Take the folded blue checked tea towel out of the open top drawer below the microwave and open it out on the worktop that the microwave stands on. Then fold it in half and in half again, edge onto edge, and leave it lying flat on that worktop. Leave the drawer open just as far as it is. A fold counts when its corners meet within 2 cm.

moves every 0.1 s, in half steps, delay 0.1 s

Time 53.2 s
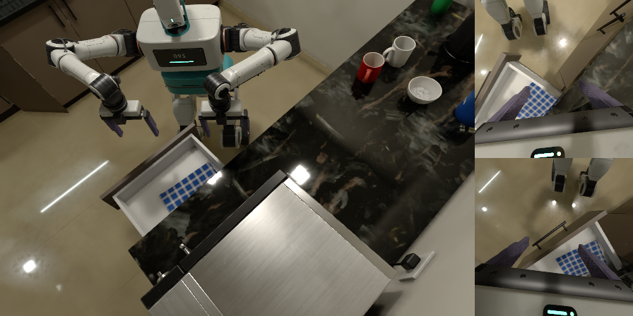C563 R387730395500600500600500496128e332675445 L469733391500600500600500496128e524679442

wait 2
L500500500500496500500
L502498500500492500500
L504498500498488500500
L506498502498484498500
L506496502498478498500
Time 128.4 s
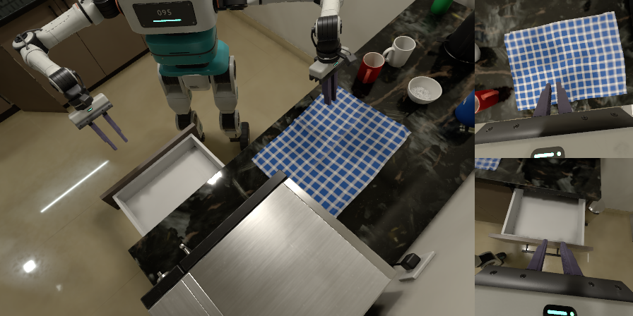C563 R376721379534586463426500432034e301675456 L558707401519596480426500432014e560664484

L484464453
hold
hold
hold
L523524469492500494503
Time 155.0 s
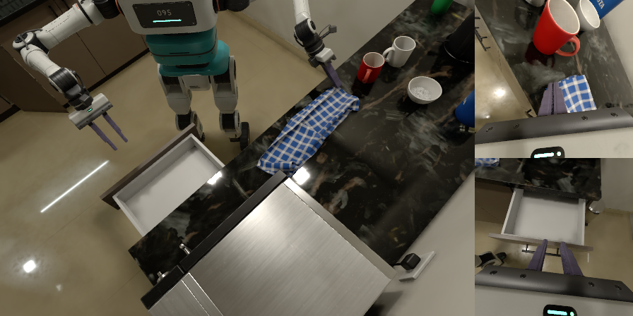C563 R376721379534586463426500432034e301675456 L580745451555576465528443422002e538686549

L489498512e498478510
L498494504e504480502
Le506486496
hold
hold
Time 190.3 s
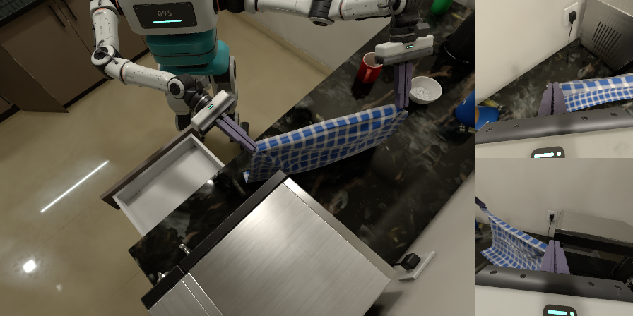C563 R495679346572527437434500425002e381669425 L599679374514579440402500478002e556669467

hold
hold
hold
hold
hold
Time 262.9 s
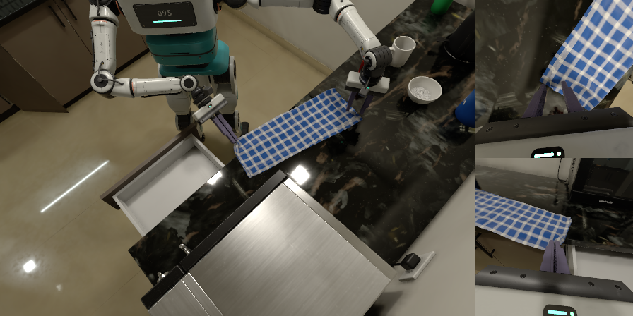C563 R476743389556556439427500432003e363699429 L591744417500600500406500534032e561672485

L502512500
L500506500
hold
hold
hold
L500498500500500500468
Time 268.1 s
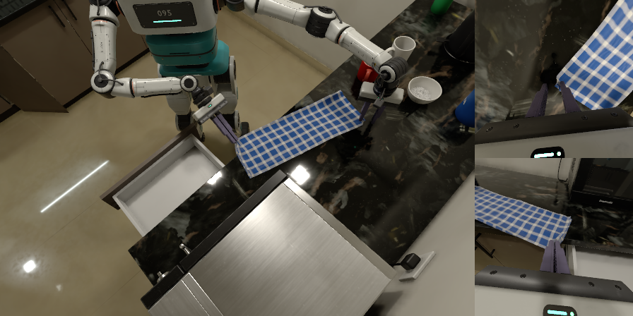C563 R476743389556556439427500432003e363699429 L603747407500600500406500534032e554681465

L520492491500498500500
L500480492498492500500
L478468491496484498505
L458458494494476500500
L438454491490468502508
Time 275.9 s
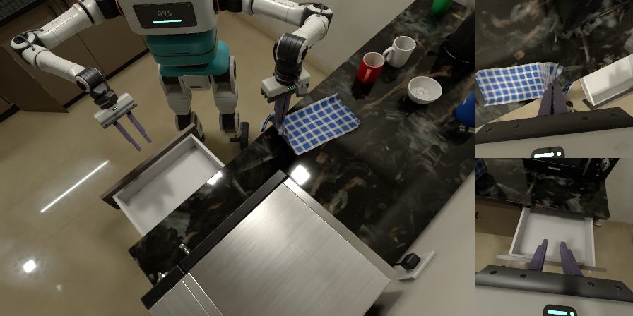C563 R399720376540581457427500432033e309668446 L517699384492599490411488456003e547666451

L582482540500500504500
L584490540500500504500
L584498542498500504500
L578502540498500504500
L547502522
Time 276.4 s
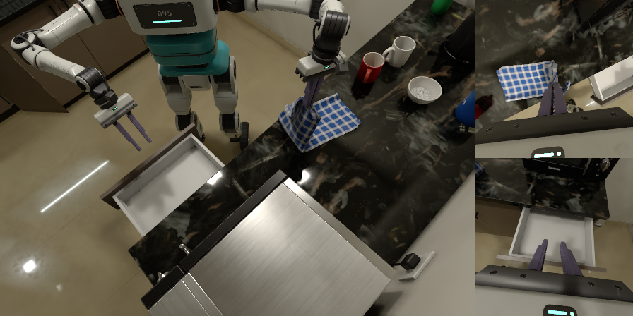C563 R399719376540581457427500432033e309668446 L542696396487598487412482457003e557667470

L514502507
hold
hold
hold
hold
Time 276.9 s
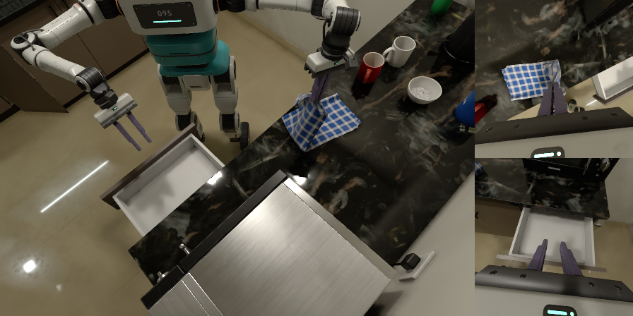C563 R399720376540581457427500432033e309668446 L544697397487598488412483457003e557667471

hold
hold
L535518516498500504500
L571536531496500508500
L582544540496500508500
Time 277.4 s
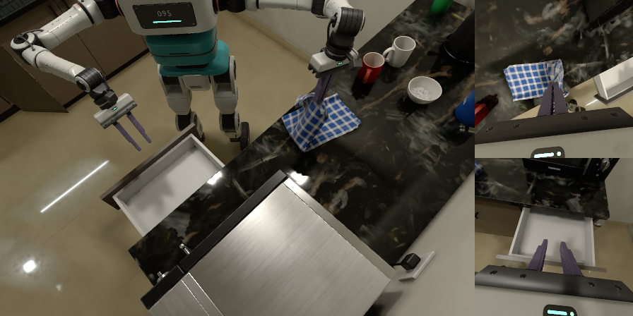C563 R399720376540581457427500432033e309668446 L551701400484598486412480457003e559668477

R502500500 L578548538496500506500
L573556533498500506500
L569562531498500506500
R500500500 L563566529496500506500
L553566524496500508500
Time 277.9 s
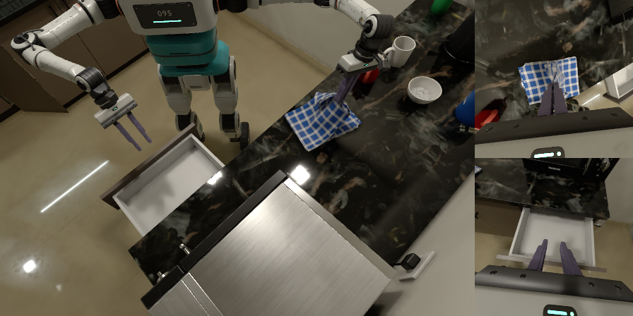C563 R399720376540581457427500432033e309668446 L570715409478596484413473458003e561668488

L547566522496500508500
L541564518
L524540511498498502500
L506512504
hold
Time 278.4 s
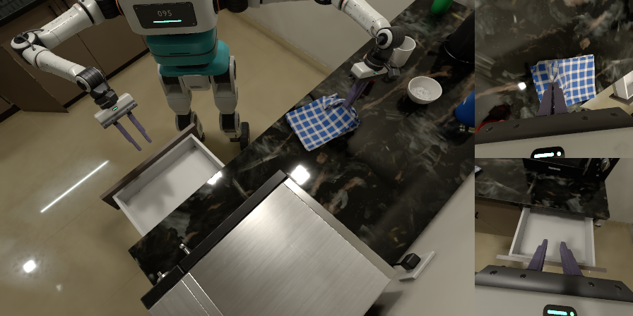C563 R399720376540581457427500432033e309668446 L580729414473594481415467458003e561668493

hold
hold
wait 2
L498498498
hold
hold
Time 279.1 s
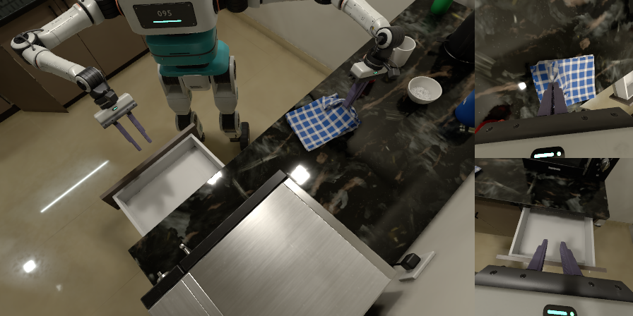C563 R399720376540581457427500432033e309668446 L579729413474595481415468458003e561668492

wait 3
L508522502498502510500
L516544507497502520500
L518550509497502520500
L514546507495502516500
L510538506495502514500
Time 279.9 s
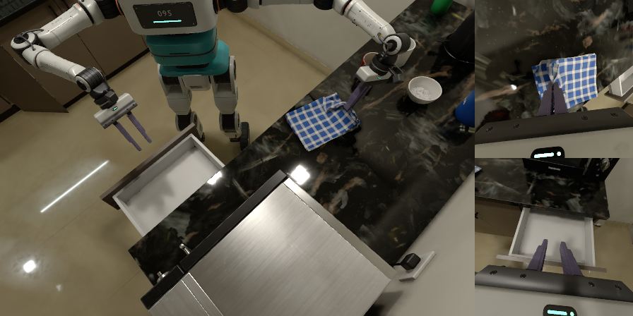C563 R399720376540581457427500432033e309668446 L582738415461590479419456460003e561671486

L508532506498502510500
L504520502
L502506500500500502500
hold
hold
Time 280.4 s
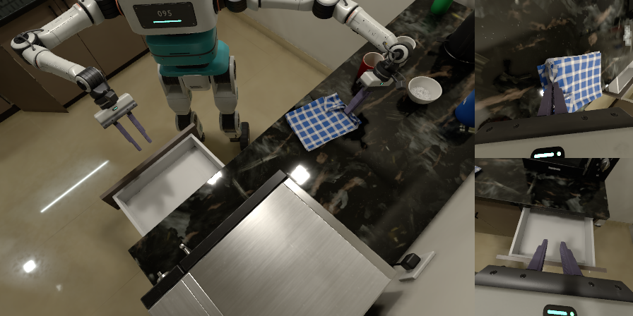C563 R399720376540581457427500432033e309668446 L584743416455587478422450462003e560673482

L498498500500500500510
L498494500500500500519
L500494500
L500494500500500500515
L502492500
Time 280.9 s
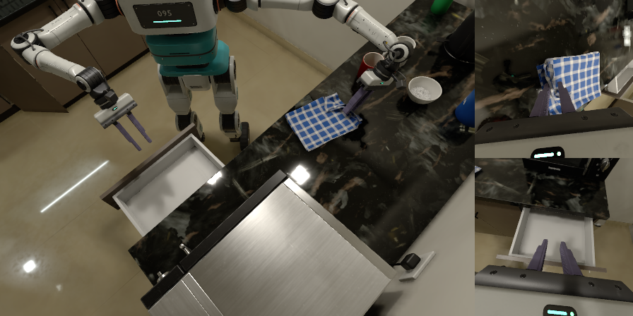C563 R399720376540581457427500432033e309668446 L584743416455587478422450462028e560673482

L504490502
L504486502
L508480504
L514464507
L516452509500500498497
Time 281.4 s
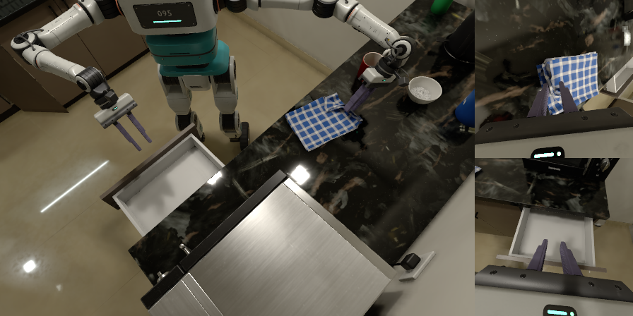C563 R399720376540581457427500432033e309668446 L585738417455587478422450462028e560672482

L500460504504496490500
L480474499507494480493
L462482492507492472500
L450488488508492466497
L443494485508492466500
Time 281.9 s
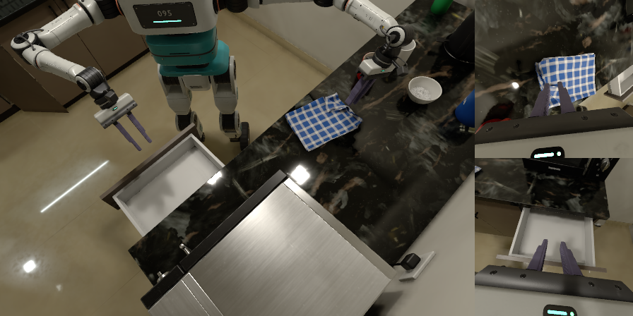C563 R399720376540581457427500432033e309668446 L582730417469593480418463456021e561668492

L441494485510490466496e501498518
L443492487510490466500e502506500
L444492488510492466500
L460494490505494476500
hold
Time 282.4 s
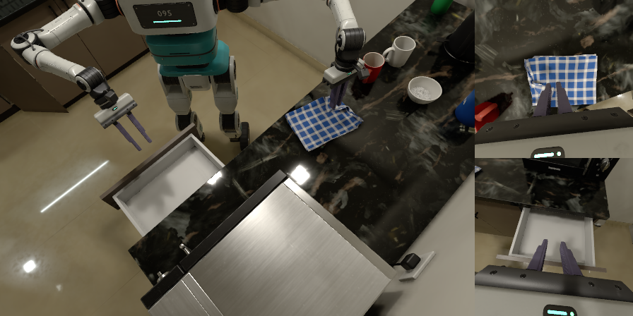C563 R399720376540581457427500432033e309668446 L565727412506599488415499447014e561667495

L498500500
hold
hold
L498514502506488502500
L496532504510474502500
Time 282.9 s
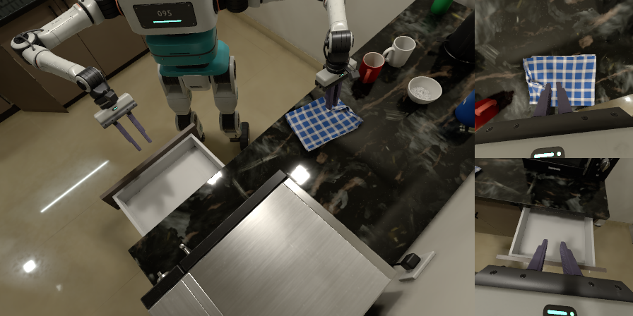C563 R399720376540581457427500432033e309668446 L565727412508599488416500445014e561667494

L496540502512468503500
L496542504514466505500
L494542504514464505500
L494542504514466503500
L496540502510476500500
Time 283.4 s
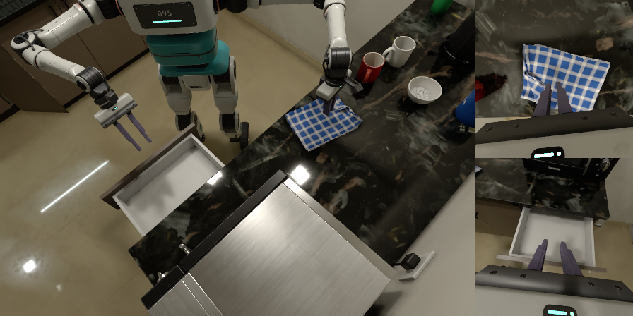C563 R399720376540581457427500432033e309668446 L563739413505600503438506422014e561670485

L498540502504490500512
L500530500
L498516500498502500528
L502506502
L506504508496500504517
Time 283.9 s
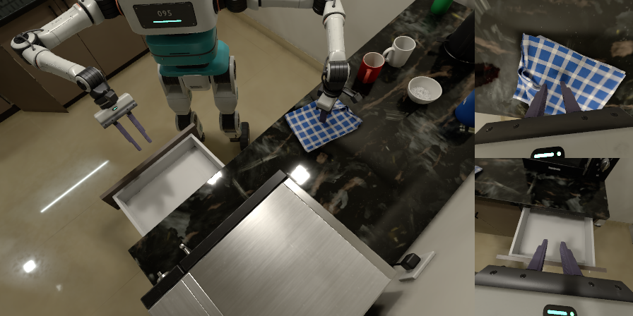C563 R399720376540581457427500432033e309668446 L563746413505600506443508418042e561671484

L509504514
L509504516498500502517
L511502517
L511502517500502500517
L513502519
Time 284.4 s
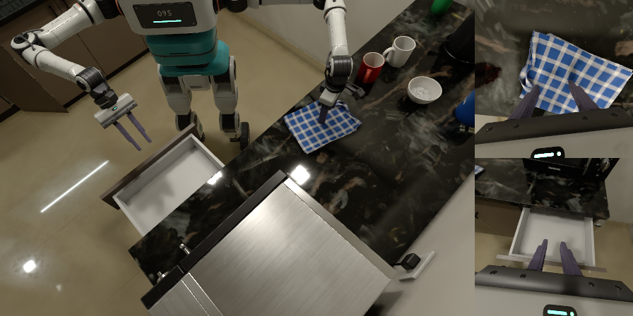C563 R399720376540581457427500432033e309668446 L565746417503600503444504418085e561669490

L511502517500500500517
L511502517
L511504517498500502517
L513504519
L511502517
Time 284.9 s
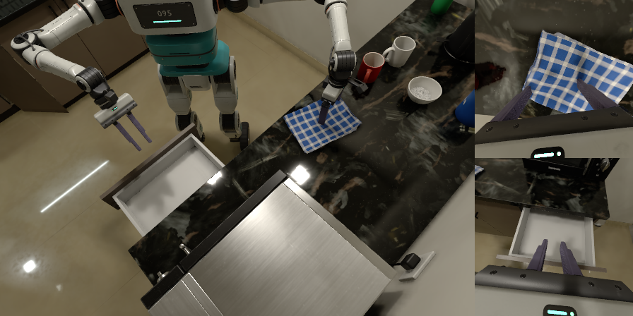C563 R399720376540581457427500432033e309668446 L568746421501600502443502418127e561667495

L511502517500500500500
L511502517
L509500512
L504498504
L506494508
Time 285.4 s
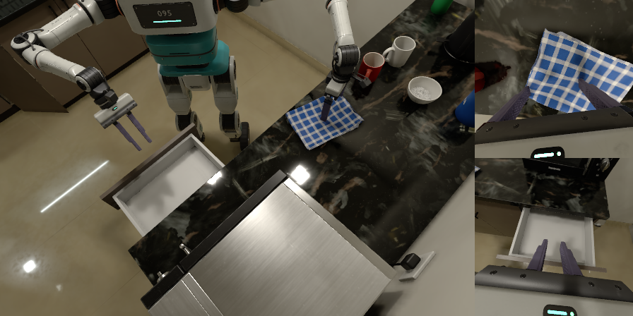C563 R399720376540581457427500432033e309668446 L571746425501600501443502418126e561666498

L511490517
L511472515
L504446502500500500479
L499442486500508500500
L497454474500518500460
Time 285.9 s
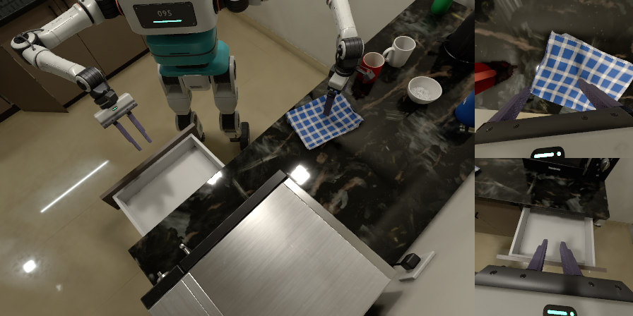C563 R399720376540581457427500432033e309668446 L573739427501600501443502418127e561665501

L500470464500526502460
L500480456500530502460
L500484454500534500460
L500484454498534500460
L500484454498534500460
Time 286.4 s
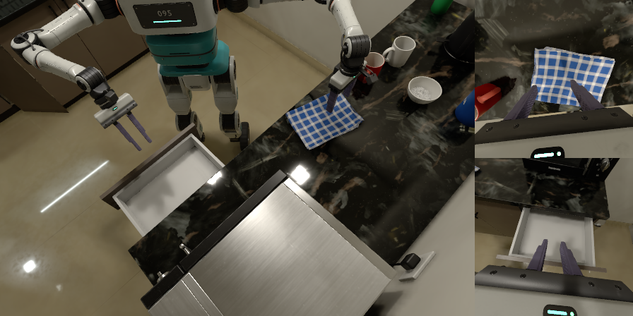C563 R399720376540581457427500432033e309668446 L572731417501600501424501434087e561668491

L502486456500534500460
L501490468500522500460
L501496486500508500465
hold
hold
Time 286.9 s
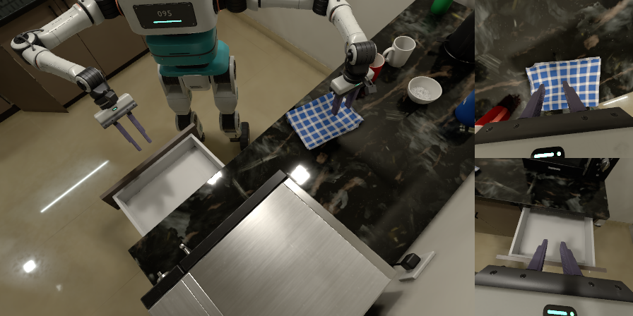C563 R399720376540581457427500432033e309668446 L573728408500600501411500454037e560671481

hold
hold
hold
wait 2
L502500502
hold
